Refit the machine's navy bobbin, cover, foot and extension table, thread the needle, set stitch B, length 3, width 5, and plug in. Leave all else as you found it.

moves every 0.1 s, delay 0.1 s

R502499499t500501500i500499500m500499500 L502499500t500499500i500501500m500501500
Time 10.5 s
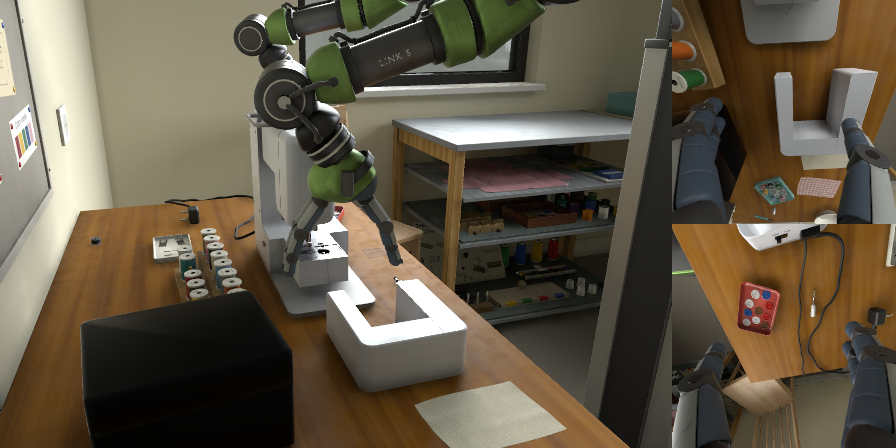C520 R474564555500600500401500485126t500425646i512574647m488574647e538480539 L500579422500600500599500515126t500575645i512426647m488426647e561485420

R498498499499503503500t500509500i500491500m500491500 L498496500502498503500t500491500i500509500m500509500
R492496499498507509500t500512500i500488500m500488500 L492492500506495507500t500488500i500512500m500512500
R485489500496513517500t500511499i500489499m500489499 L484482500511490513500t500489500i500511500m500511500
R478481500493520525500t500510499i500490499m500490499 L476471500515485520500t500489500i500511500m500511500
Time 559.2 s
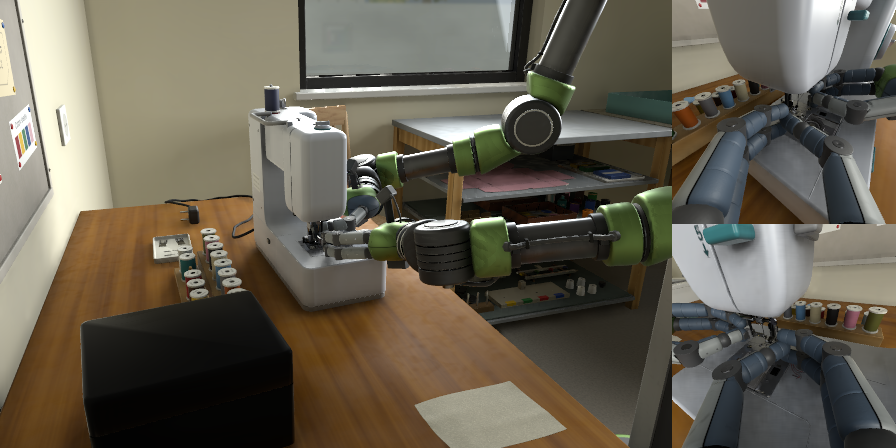C520 R490587475436516425424500565000t500498640i512501643m488501643e592548511 L497587457417521552555510583000t500505645i512496646m488497646e615549400

R494498498
hold
hold
hold
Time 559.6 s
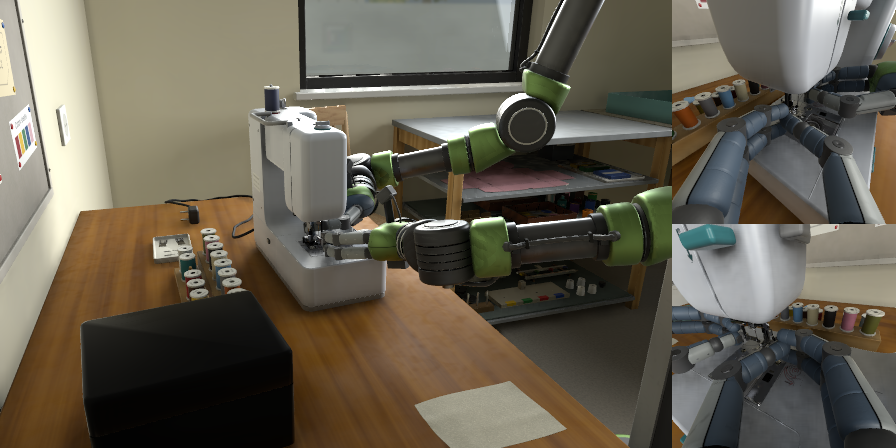C520 R488586475436516425424500565000t500498640i512501643m488501643e590547512 L497587457417521552555510583000t500505645i512496646m488497646e615549400

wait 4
R501498500
R501497500
R500497500
hold
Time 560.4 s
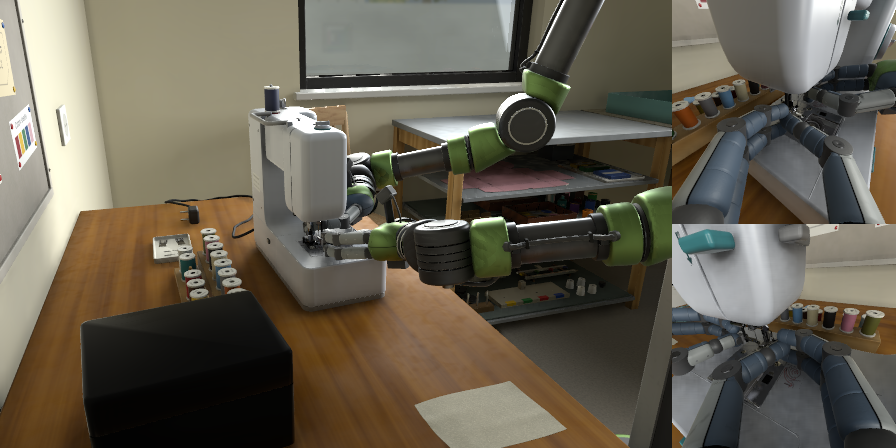C520 R488586475436516425424500565000t500498640i512501643m488501643e590547512 L497587457417521552555510583000t500505645i512496646m488497646e615549400

hold
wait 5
R500499499
R498499498
R497499498
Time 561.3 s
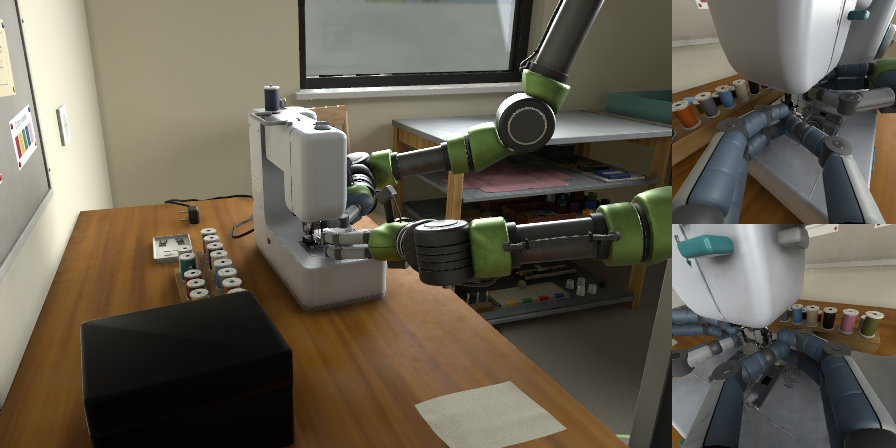C520 R488586475436516425424500565000t500498640i512501643m488501643e590547512 L497587457417521552555510583000t500505645i512496646m488497646e615549400

R496500498
hold
R498500499
hold
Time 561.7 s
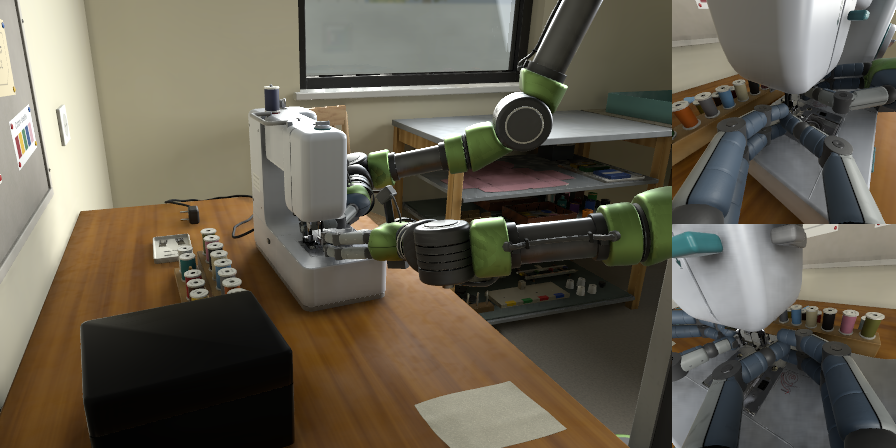C520 R486586475436516425424500565000t500498640i512501643m488501643e588547512 L497587457417521552555510583000t500505645i512496646m488497646e615549400

R501499500
R502498501
R504498502
R505498503500501500500
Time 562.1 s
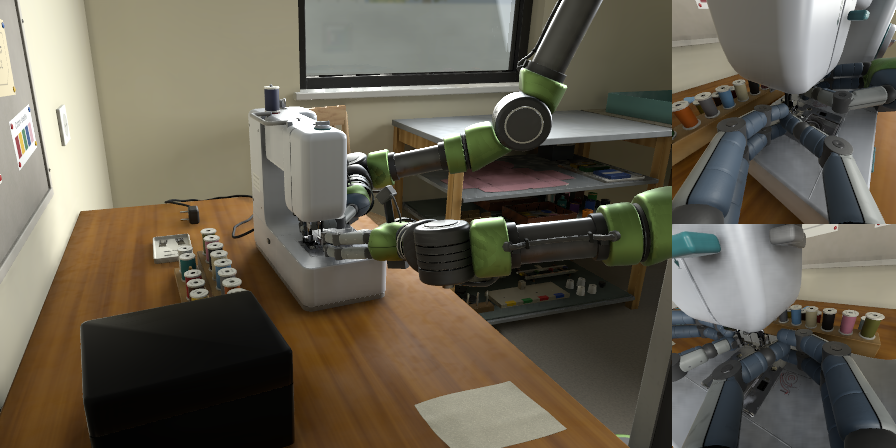C520 R486586475436516425424500565000t500498640i512501643m488501643e588546512 L497587457417521552555510583000t500505645i512496646m488497646e615549400

R506499503500502500500
R507499504500503500500
R507499504
R506499503500502500500
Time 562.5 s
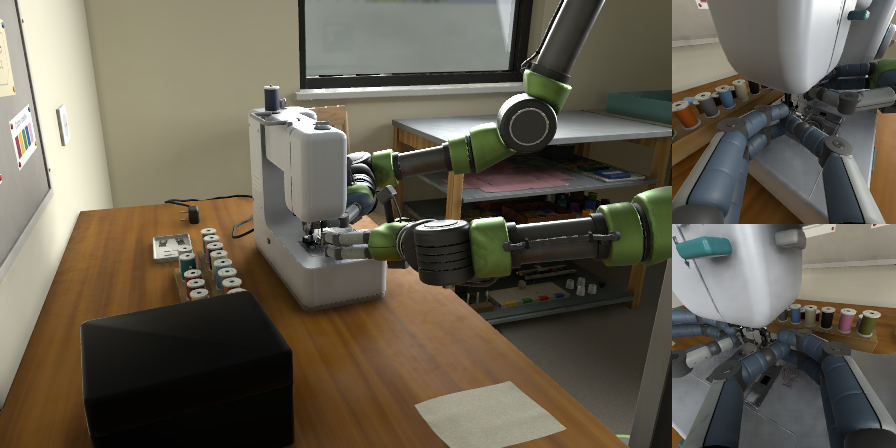C520 R488586476434516426425500566000t500498640i512501643m488501643e590547512 L497587457417521552555510583000t500505645i512496646m488497646e615549400

hold
R502499500
hold
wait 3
R502500499
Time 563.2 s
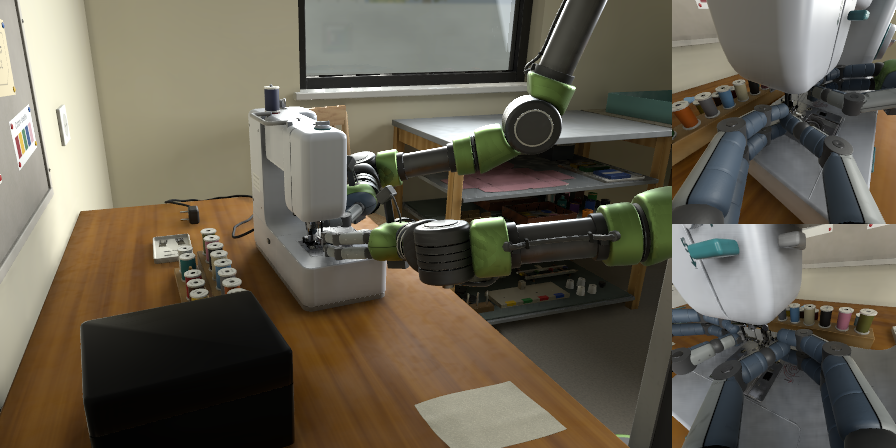C520 R489586476434516427426500567000t500498640i512501643m488501643e593548511 L497587457417521552555510583000t500505645i512496646m488497646e615549400

R502500499500500501500t500514492
Rt500509496i500493497m500493497
Rt500497502i500504501m500504501
Rt500488505i500511503m500511503
R501499501t500488504i500511502m500511502 L500499500499500500500
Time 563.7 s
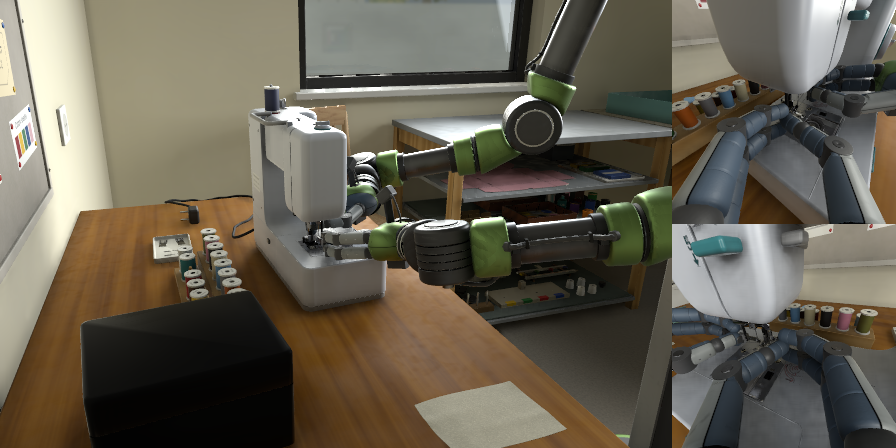C520 R489586476433516427426500567000t500496642i512504644m488504644e593548511 L497587457417521552555510583000t500505645i512496646m488497646e615549400

Rm500508502
Ri500504501m500504501
R501499500 L500499500500500500500
R501499500t500497500i500504500m500504500
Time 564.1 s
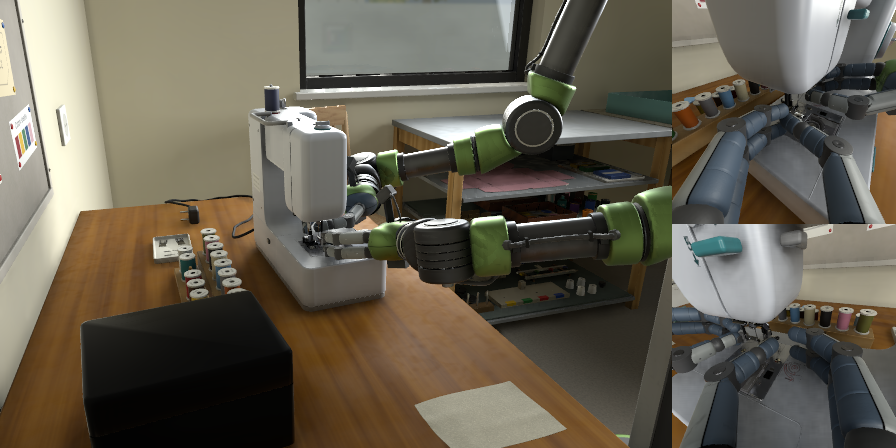C520 R489586477433516427426500567011t500485645i512513646m488513647e593548511 L497587457417521552555511583000t500505645i512496646m488497646e615549400

R501500504i500503500
R502500508t500496500i500504500m500504500
R507500510t500496500i500504500m500504500 L501499501
R512500509t500496500i500504500m500504500 L503499501500499501500
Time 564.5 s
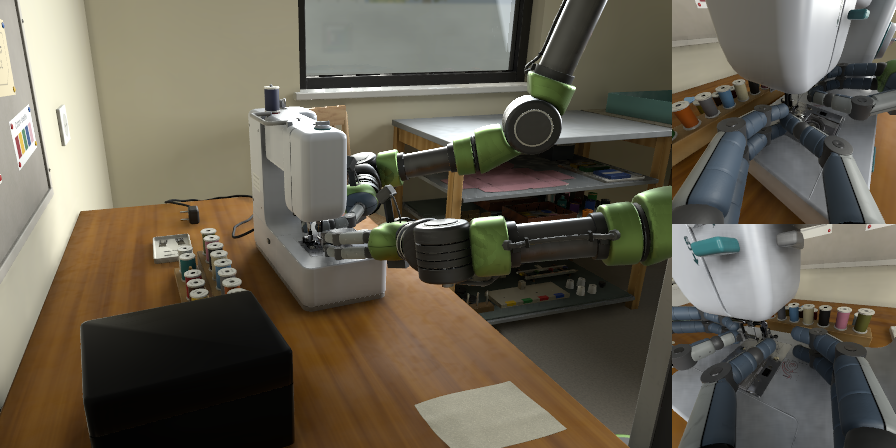C520 R489586478433516427426500567018t500482645i512517647m488517647e593548512 L497587457417521552555511583000t500505645i512496646m488497646e615549400

R517501507t500496500i500504500m500504500 L504499502
R519501504t500496500i500504500m500504500 L505499503501498501500
R520500503t500496500i500505500m500504500 L507498505502496502500
R518500502t500497500 L508498506502494503500
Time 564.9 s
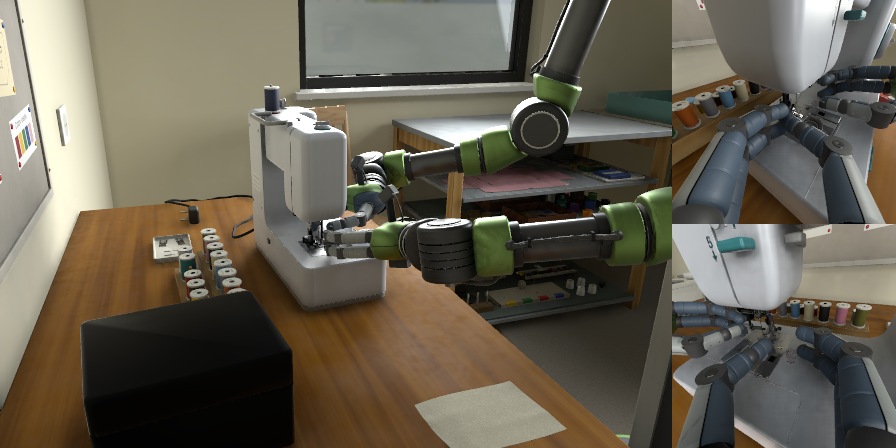C520 R493586480433516427426500567027t500477645i512521646m488521647e596549512 L497587458417521551554511583000t500505644i512496646m488497646e616549400

R514500501i500502500m500502500 Lt500496499
Lt500495498i500503499m500504498
R504499500 Li500504498
L502500500500499500500t500494497i500505498m500505498
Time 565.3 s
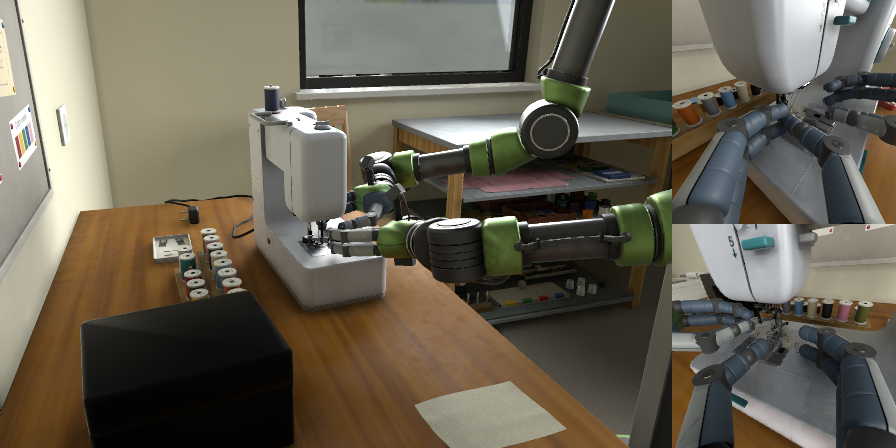C520 R498586480433516427426500567033t500475645i512524647m488524647e601550511 L499586459414518547549511586000t500504645i512496646m488497646e619550400

Lt500496498i500503498m500504498
Lt500498499i500502499m500502499
hold
hold
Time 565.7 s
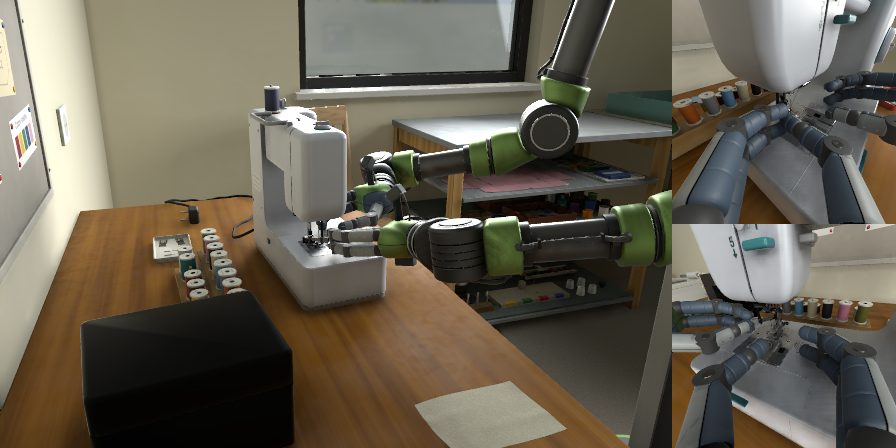C520 R498586481433516427426500567033t500475645i512524647m488524647e601550511 L499586459413518547549511587000t500504644i512496646m488497646e620550400

R494499497500499500500t500504500i500496500m500496500
R487499495500498500500t500505499i500496499m500496499
R482499492500497500500t500503500i500497500m500497500
R480500492500496500500t500504500i500496500m500495500
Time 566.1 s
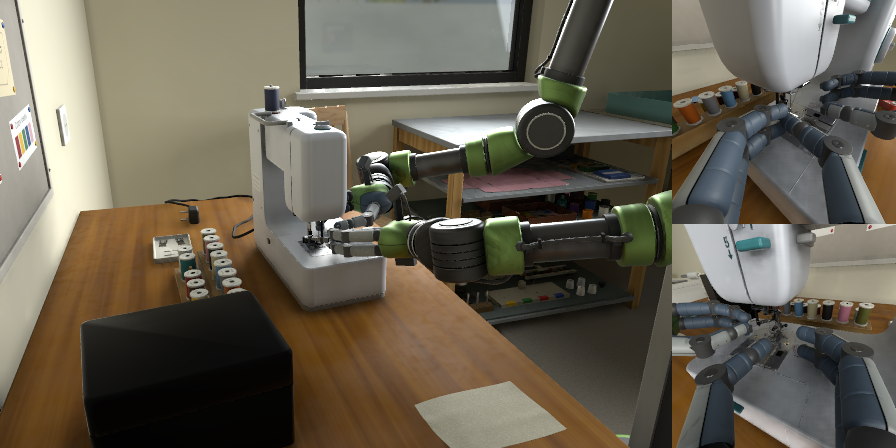C520 R496586480434515426425500566026t500478645i512521646m488521646e599549511 L499586459413518547549511587000t500504644i512496646m488497646e620550400

R479499491500496500500
R480499492t500504500i500496500m500495500
R486499494500498500500t500504500i500496500m500495500 L501499499
R492499496t500504500i500496500
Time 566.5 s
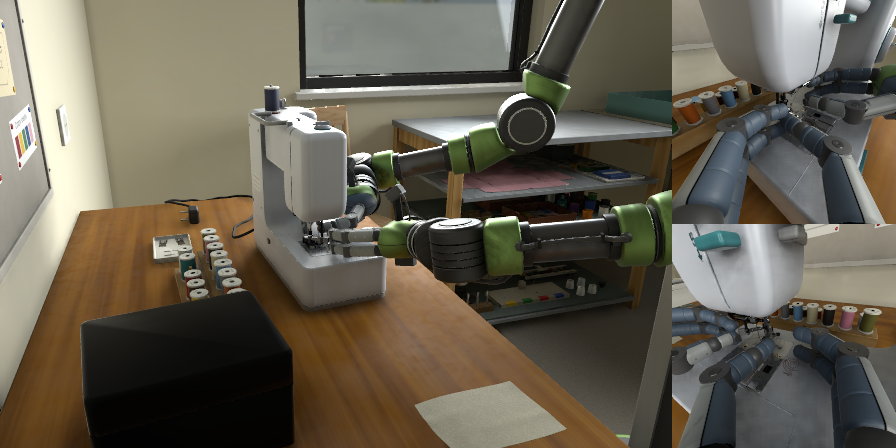C520 R489586477437515424423500564018t500482645i512518646m488516646e590547512 L499586459413518547549511587000t500504644i512496646m488497646e620550400

Rt500503499i500497499m500497499
Rt500511496i500491497m500491497
Rt500502500i500499500m500498500
Rt500507497i500495498m500495498
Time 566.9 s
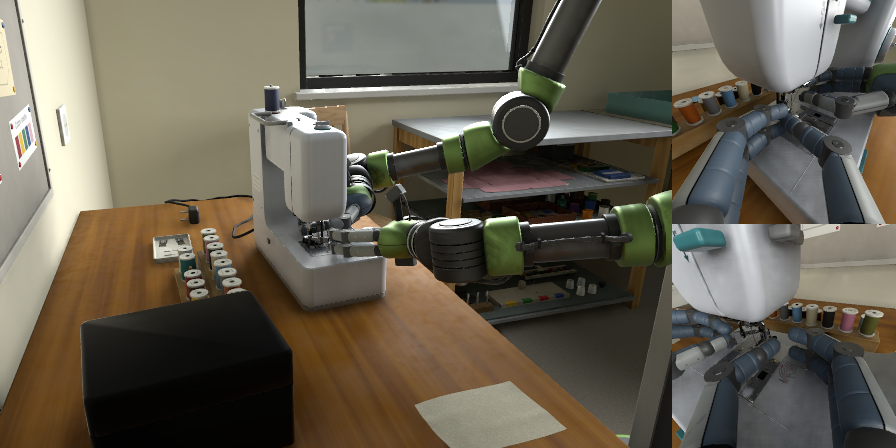C520 R488586477438515423422500563004t500490643i512511645m488510645e587546513 L499586459413518547549511587000t500504644i512496646m488497646e620550400

Rt500495503i500502502m500504502
Rt500496502
hold
hold
R507499500500501500500
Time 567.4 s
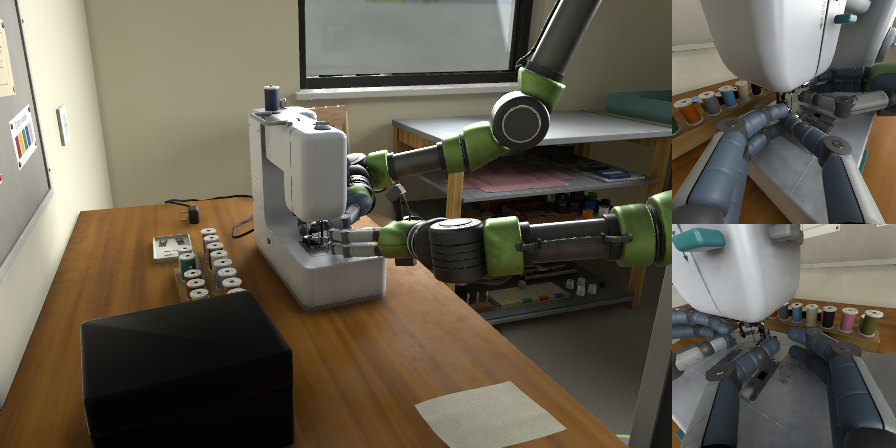C520 R488586477438515423422500563009t500487645i512513647m488513647e587546513 L499586459413518547549511587000t500504644i512496646m488497646e620550400

R513499501
R513499501
R509499500500501500500
hold
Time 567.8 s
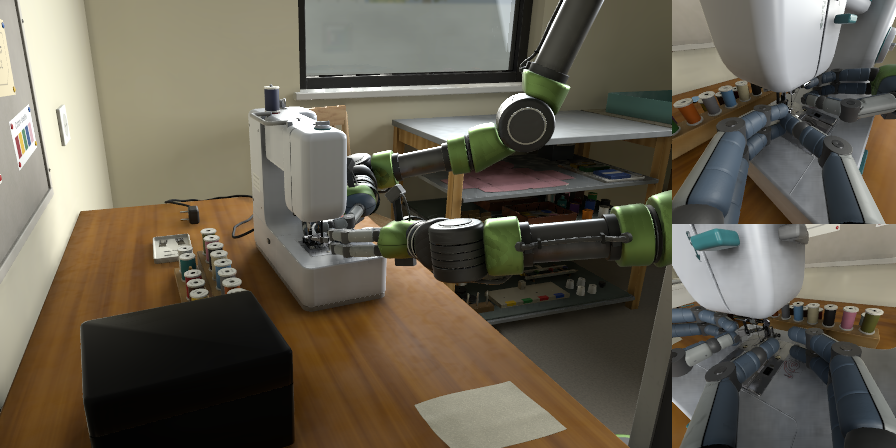C520 R489586477437516424423500564010t500486645i512513647m488513647e591547512 L499586459413518547549511587000t500504644i512496646m488497646e620550400

hold
hold
hold
hold
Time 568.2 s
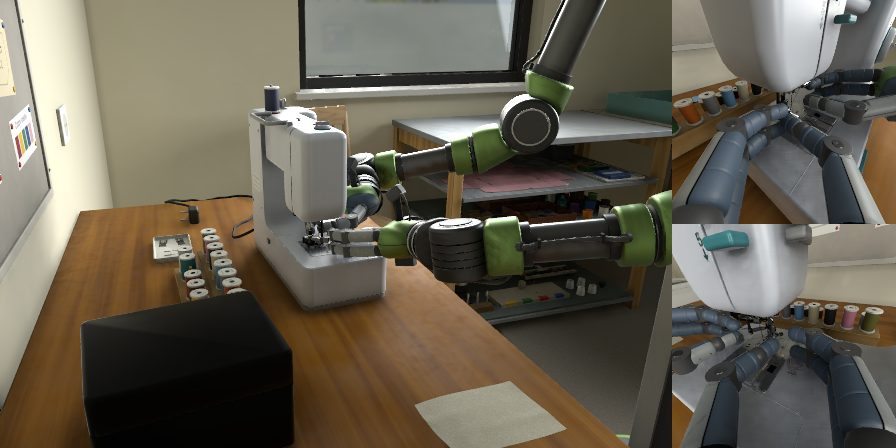C520 R491586477437516424423500564010t500486645i512513647m488513647e592548512 L499586459413518547549511587000t500504644i512496646m488497646e620550400

hold
R502499500
R508499500500503500500
R513499500500506500500
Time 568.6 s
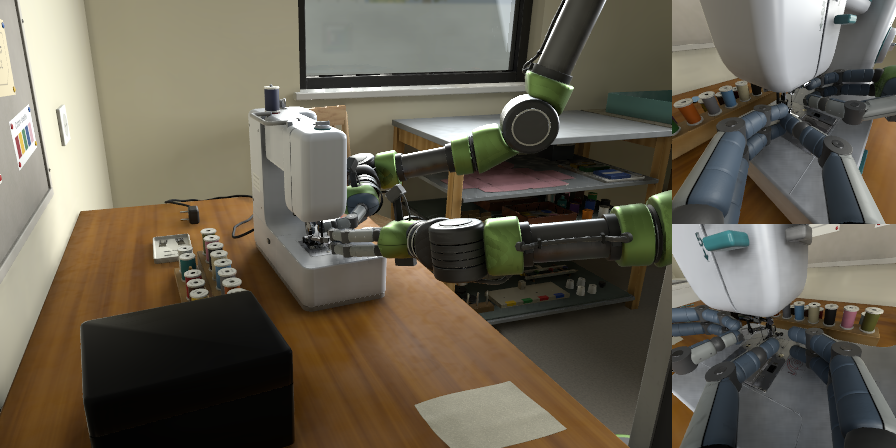C520 R491586477437516424423500564010t500486645i512513647m488513647e592548512 L499586459413518547549511587000t500504644i512496646m488497646e620550400

R513499500
hold
hold
hold
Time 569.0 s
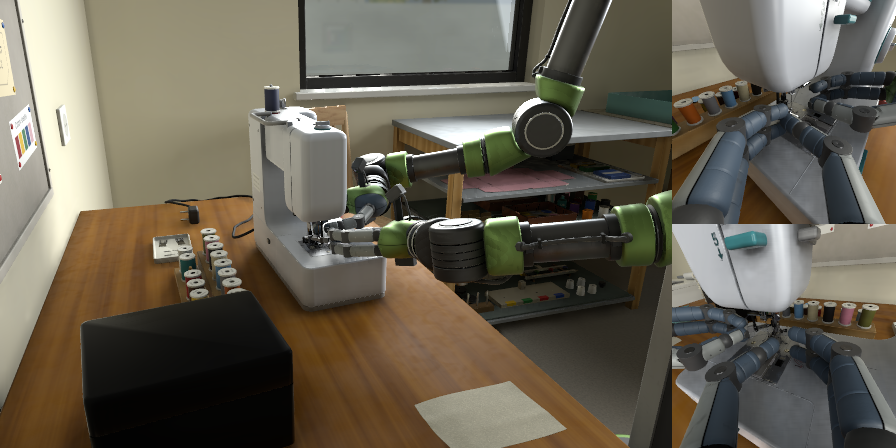C520 R494586477433516427427500568010t500486645i512513647m488513647e598549511 L499586459413518547549511587000t500504644i512496646m488497646e620550400

hold
hold
L501499500
hold
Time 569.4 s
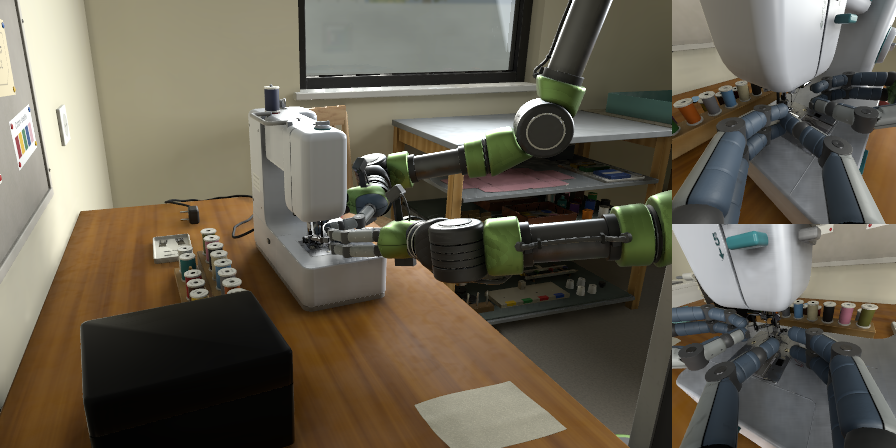C520 R494586477433516428427500568010t500486645i512513647m488513647e598549511 L499586459413518547549511587000t500504644i512496646m488497646e620550400

hold
R507500498500507501500
R512500497500513501500
R513500497499513501500
hold
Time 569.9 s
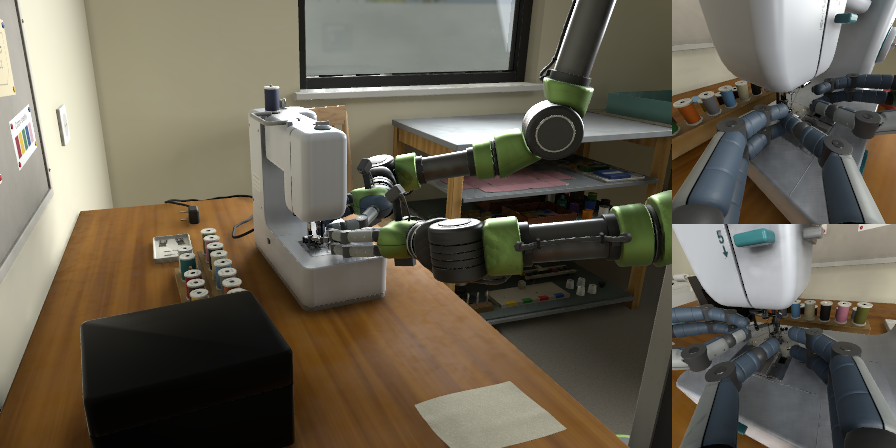C520 R496587477427515433432500573010t500486645i512513647m488513647e602550509 L499586459413518547549511587000t500504644i512496646m488497646e620550400

hold
R501499500500502500500
hold
hold
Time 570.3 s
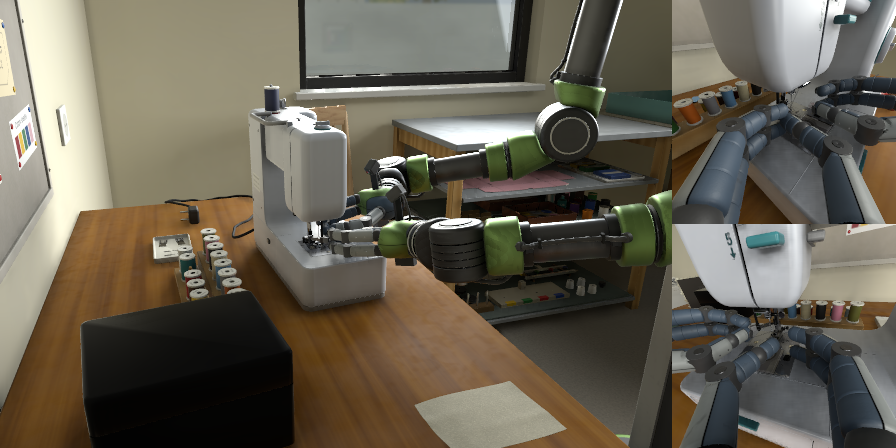C520 R497586477424515437436500577010t500486645i512513647m488513647e608551508 L499586459413518547549511587000t500504644i512496646m488497646e620550400

hold
hold
R502499503500496500500t500495500i500504500m500504500
R502499506500492500500t500496500 L502499499
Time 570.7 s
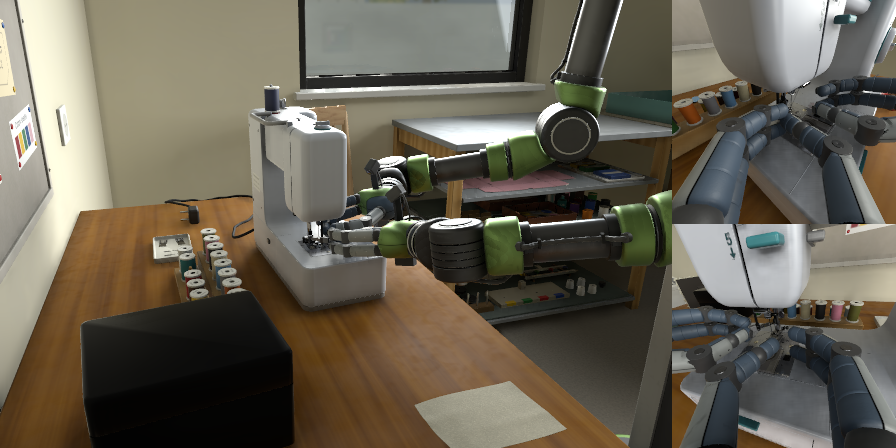C520 R497586477424515437436500577010t500486645i512513647m488513647e609551508 L499586459413518547549511587000t500504644i512496646m488497646e620550400

R502499509500489500500t500493500i500508500m500507500 L502500499501500500500
R502499510501488500500i500506500
R502499508501491500500t500496500
hold
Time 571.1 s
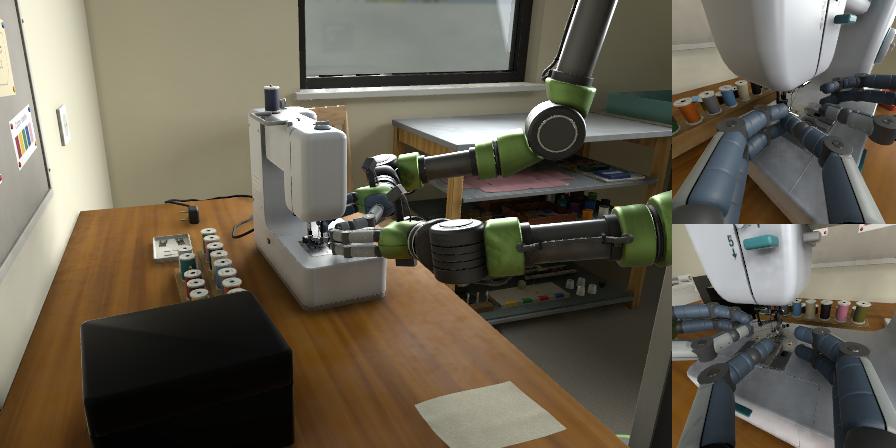C520 R498586479431515429428500570024t500479645i512520647m488520647e604550510 L499586459413518547549510587000t500504644i512496646m488497646e620550400

hold
hold
hold
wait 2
L500498500497502498500
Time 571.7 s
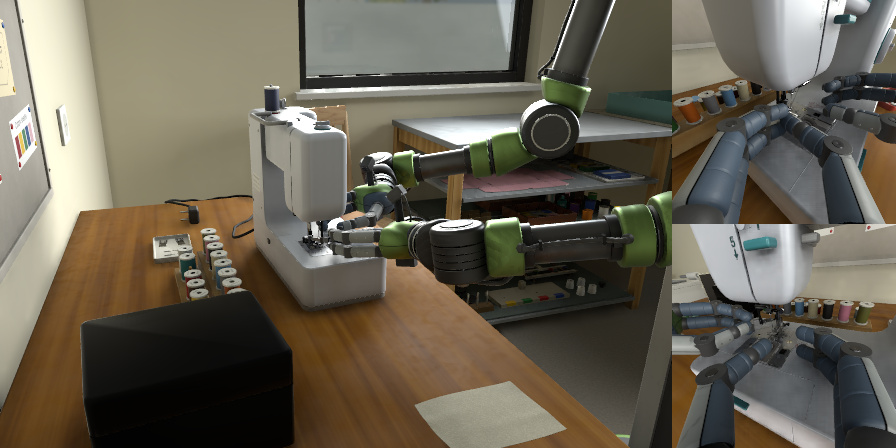C520 R498586480433515427426500568026t500478645i512521647m488521647e601550510 L499586459413518547549510587000t500504644i512496646m488497646e620550400

L500497500494503496500
L499496500492505494500
L499496500491505493500
L498496500491505494500
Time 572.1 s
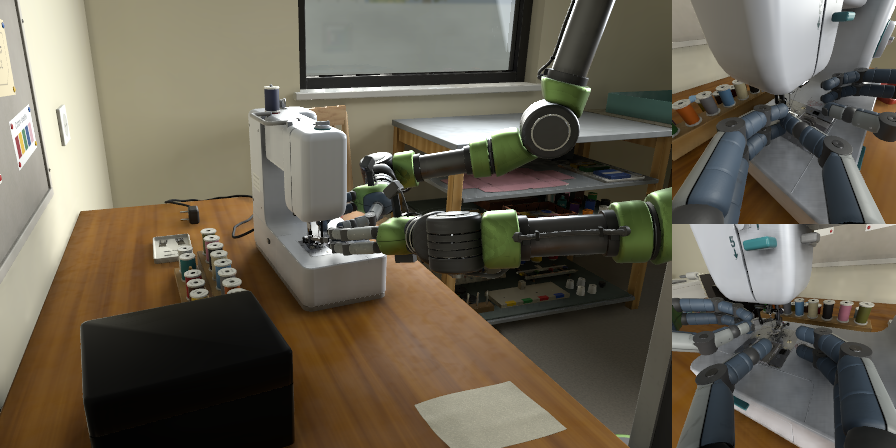C520 R498586480433515427426500568026t500478645i512521647m488521647e601550510 L499586459415522548551512585000t500504644i512496646m488497646e619550400

L497498499492504495500
L498499499495503497500
L498500499
L500501499
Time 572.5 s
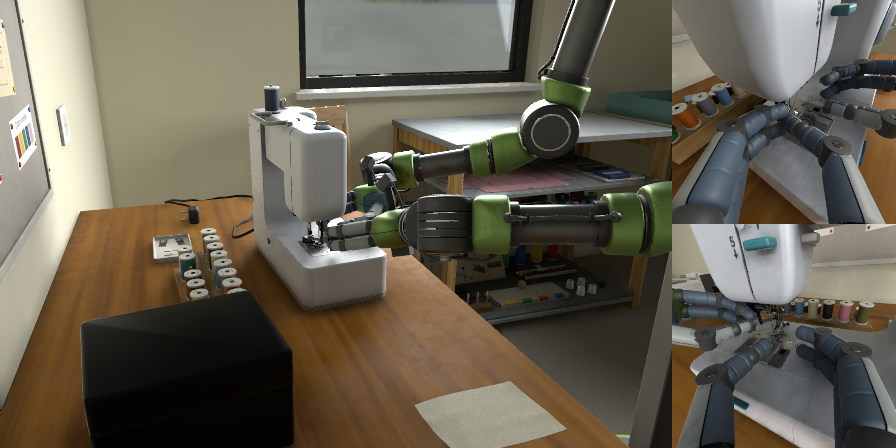C520 R498586480433515427426500568026t500478645i512521647m488521647e601550510 L498586459419532550557516581000t500504644i512496646m488497646e617550400

L500502500
L501503500
hold
hold
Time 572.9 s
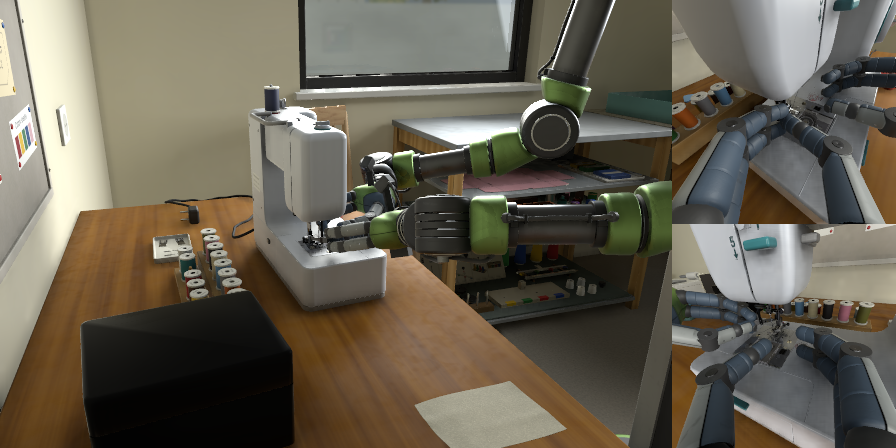C520 R498586480433515427426500568026t500478645i512521647m488521647e601550510 L498586459420532550557517581000t500504644i512496646m488497646e616549400

hold
Li500501500
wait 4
L500500498503500502500
L499500497507500504500
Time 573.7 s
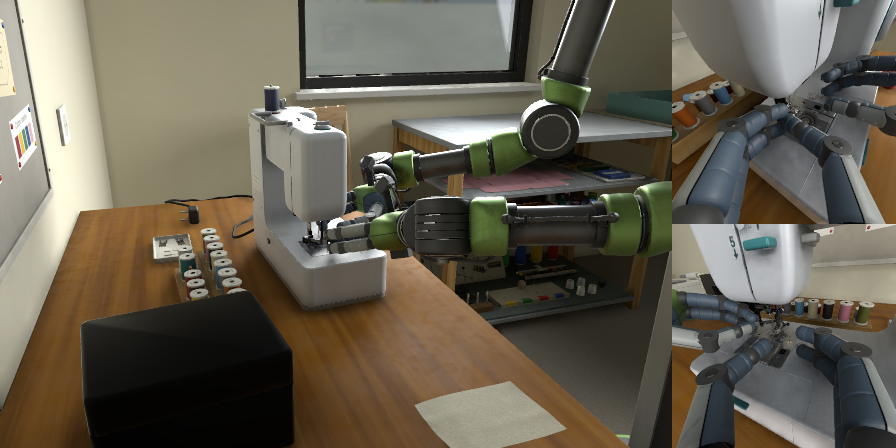C520 R498586480433515427426500568026t500478645i512521647m488521647e601550510 L498587459420532550557517581000t500504644i512496646m488497646e616549401

L498501496509499505500
L497501496510499505500
L497500497507499504500
L498500497
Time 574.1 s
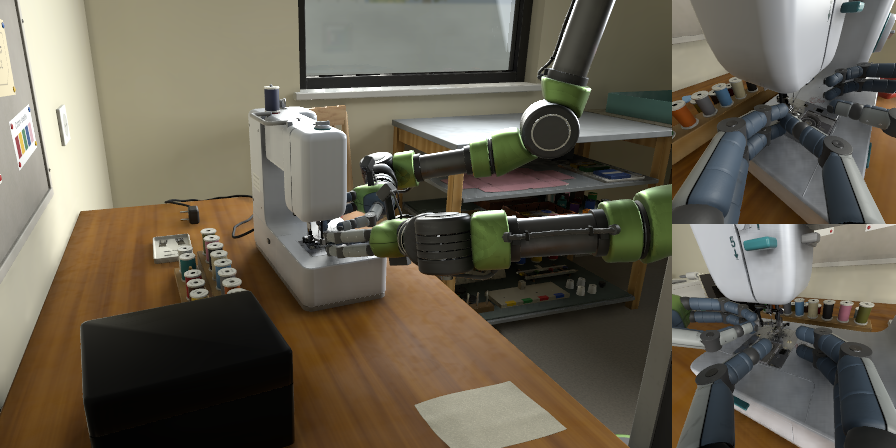C520 R498586480433515427426500568026t500478645i512521647m488521647e601550510 L497587458418524552556512582000t500504644i512496646m488497646e616549400

L498499498
L498499498501500501500
hold
Lt500497499i500502499m500503499
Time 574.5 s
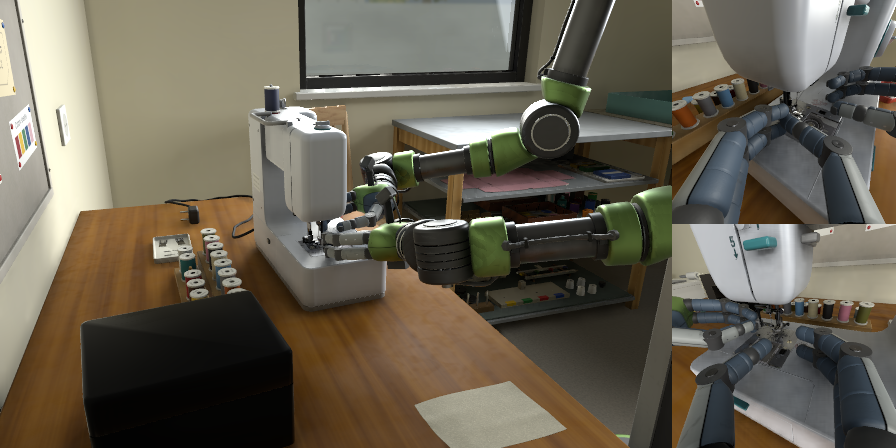C520 R498586480433515427426500568026t500478645i512521647m488521647e601550510 L497587458418521552555511583000t500504644i512496646m488497646e615549400

hold
Li500502499
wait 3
L500499499
L500498498500499500500
L501498497
L501498497
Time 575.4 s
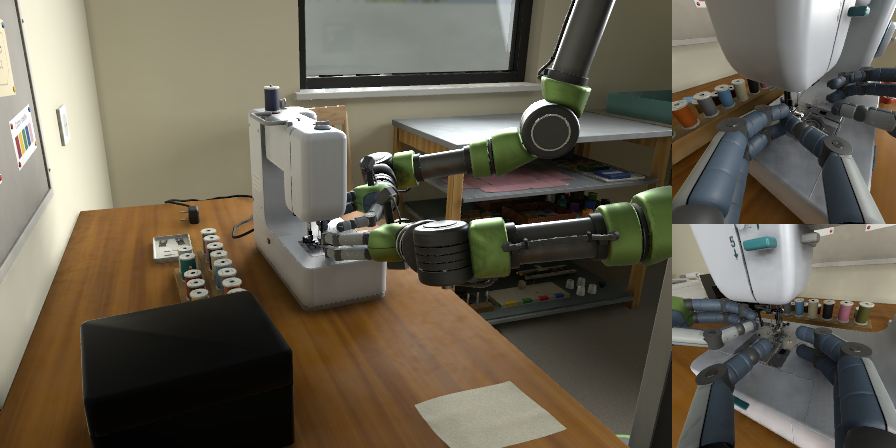C520 R498586480433515427426500568026t500478645i512521647m488521647e601550510 L497587457417521552555510583000t500504645i512497646m488497646e615549400

L502498497500498500500
L502498497
L503498496500497500500
L503499497500497500500
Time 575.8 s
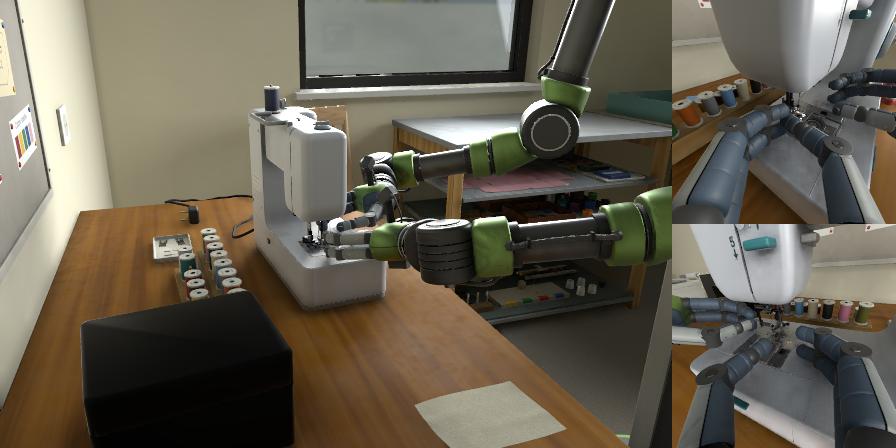C520 R498586480433515427426500568026t500478645i512521647m488521647e601550510 L497587457417521551554510584000t500505645i512497646m488497646e616549400

L505500498501495501500
L506500499501494501500
L507500500501493502500t500498499i500501499m500502499
L507499501501492502500
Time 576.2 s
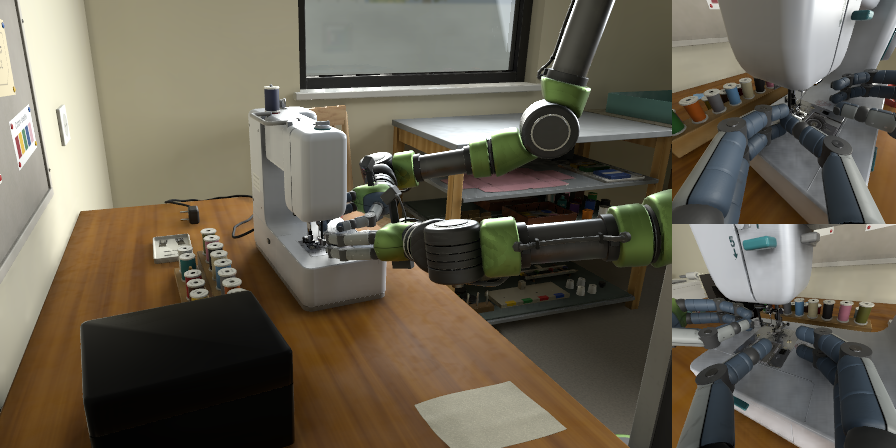C520 R498586480433515427426500568026t500478645i512521647m488521647e601550510 L498587456414520547549510586000t500504645i512497646m488497646e619550400

L507500502500492501500
L507499502500491501500
L507499502500492500500
L507499502500492500500i500502500
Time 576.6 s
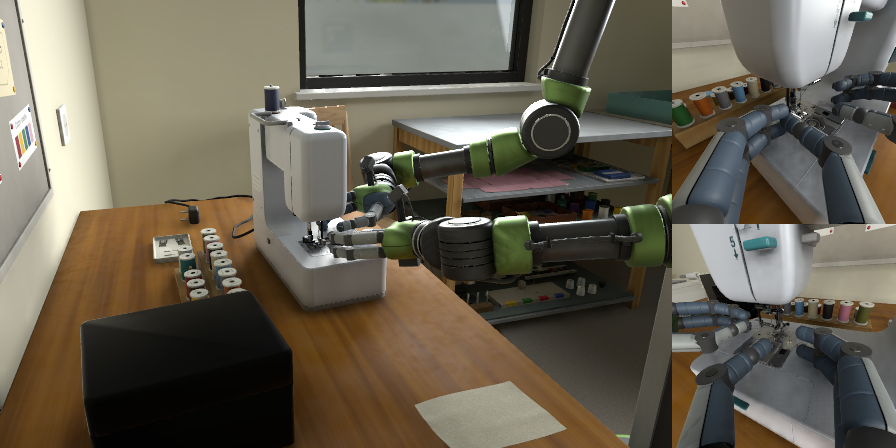C520 R498586480433515427426500568026t500478645i512521647m488521647e601550510 L499587456410519539541510590000t500504645i512496646m488497646e623551400

hold
L504500501
hold
hold
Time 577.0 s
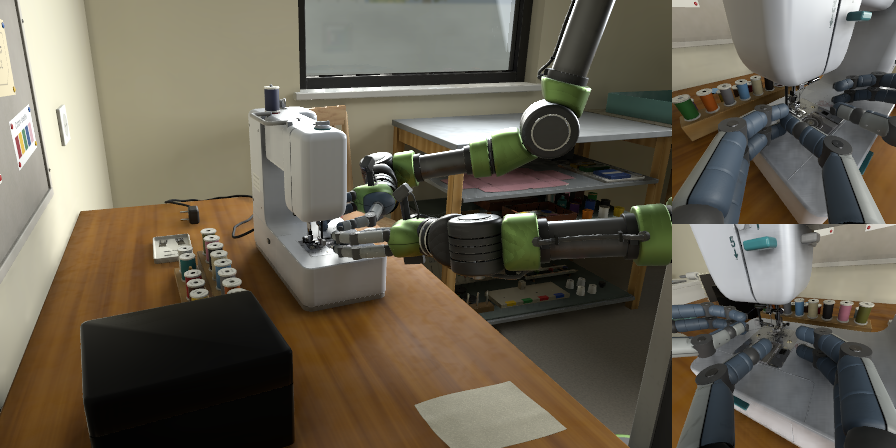C520 R498586480433515427426500568026t500478645i512521647m488521647e601550510 L501587457408519534536510593000t500504645i512496646m488497646e626551399

hold
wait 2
L500498500499501498500
L498498501498502495500
L496497501496503493500
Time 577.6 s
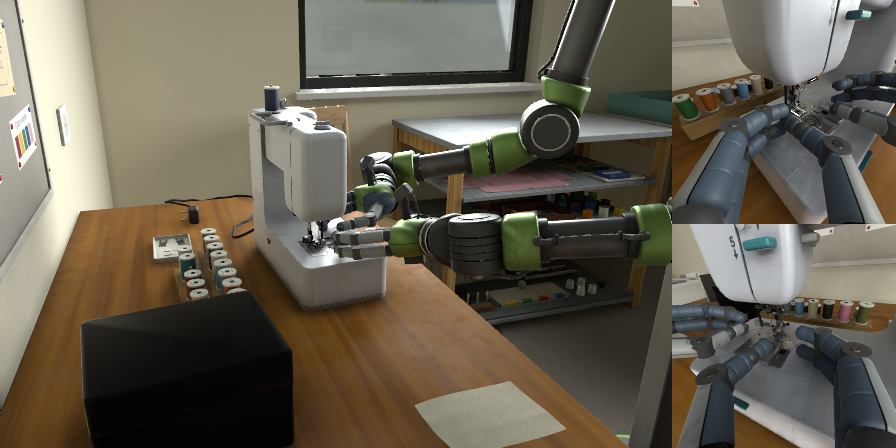C520 R498586480433515427426500568026t500478645i512521647m488521647e601550510 L501587457408520534537511592000t500504645i512496646m488497646e626551399

L495498501496503492500
L495498501495504491500
L495498500495504491500
L495497500494504491500
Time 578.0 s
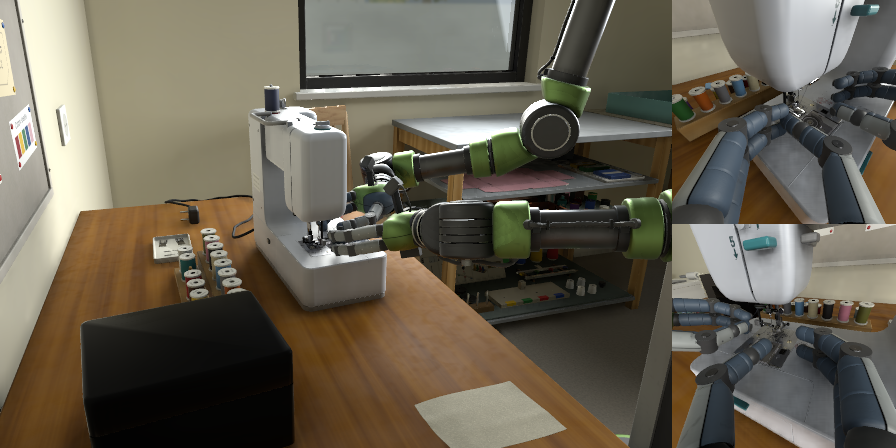C520 R498586480433515427426500568026t500478645i512521647m488521647e601550510 L499586458412530536541511591000t500504645i512496646m488497646e624551400

L495498499494503491500
L495499499496502493500
L495499499
L496499499
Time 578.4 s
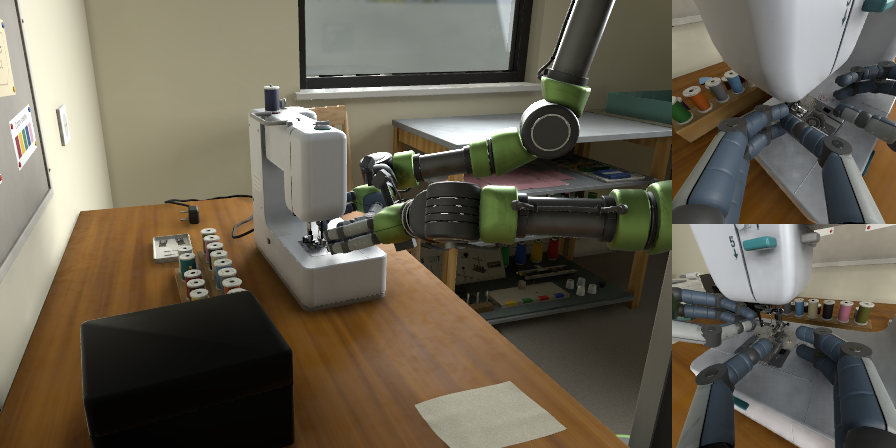C520 R498586480433515427426500568026t500478645i512521647m488521647e601550510 L498586458416539537545513589000t500504645i512496646m488497646e620550401

hold
hold
Lt500497499
Lt500496499i500502499m500503499
hold
L500499500500500500500
Lt500496498i500503499
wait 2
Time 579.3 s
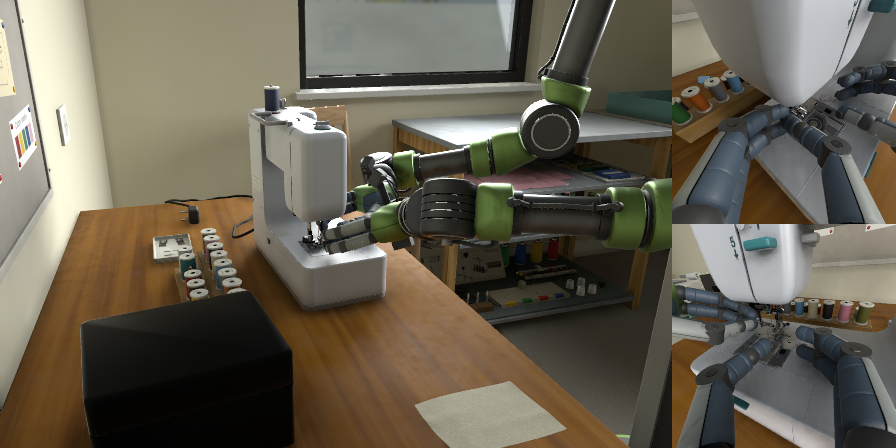C520 R498586480433515427426500568026t500478645i512521647m488521647e601550510 L497586458417540537545512588000t500504645i512497646m488497646e619550401

hold
L500500499
hold
L500501499
hold
L499501500499500500500
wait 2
L500500499500500500500
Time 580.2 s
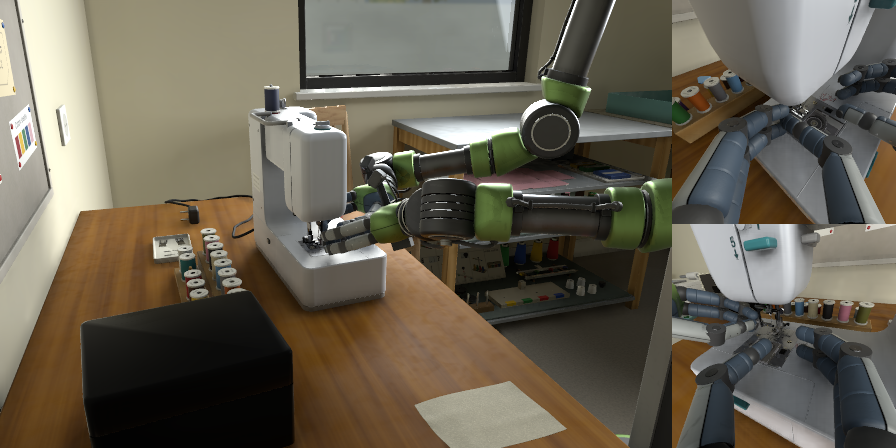C520 R498586480433515427426500568026t500478645i512521647m488521647e601550510 L497587458417541537546513588000t500504645i512497646m488497646e618550401

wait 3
L500501499
L500502499
hold
L500501499
hold
L500500500
L501500500
L502501501
L502500502
L503500503
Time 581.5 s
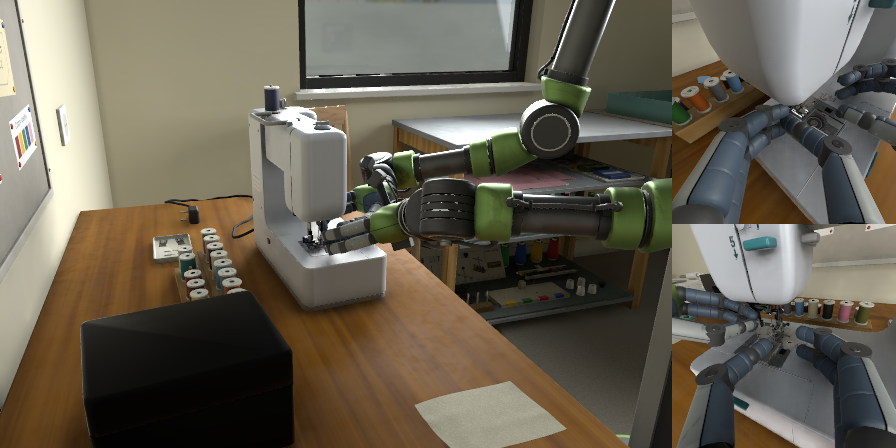C520 R498586480433515427426500568026t500478645i512521647m488521647e601550510 L497587458417541537546513588000t500504644i512497646m488497646e618550401

L504501503
L504500504
L504501504t500495498i500504498m500504498
L503501505m500505498
